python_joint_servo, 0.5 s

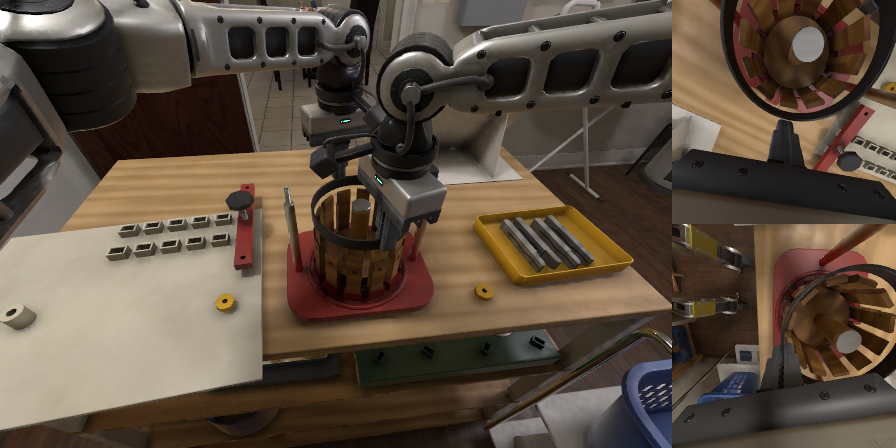R joints 110 21 -105 104 -73 78 -39, 395 -36 172, 0 0 -100, 89 46 0, 3. L joints 104 7 -109 57 -69 84 74, 551 44 173, 0 0 -100, -46 89 0, 0. Torso joints 475. Base. Head 5 44. Camera 122 8 462, 71 7 -70, 10 -100 0
right.servo_j([1.922, 0.366, -1.834, 1.808, -1.280, 1.369, -0.682])
right.gripper.move(0.003)
left.servo_j([1.815, 0.123, -1.894, 0.996, -1.207, 1.468, 1.296])
left.gripper.move(0.000)
torso.move(0.475)
base.move(0.000, 0.000, 0.000)
head.move(0.096, 0.771)

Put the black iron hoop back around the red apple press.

right.servo_j([1.906, 0.348, -1.833, 1.756, -1.281, 1.368, -0.706])
right.gripper.move(0.000)
left.servo_j([1.817, 0.130, -1.895, 1.046, -1.211, 1.453, 1.326])
head.move(0.098, 0.770)
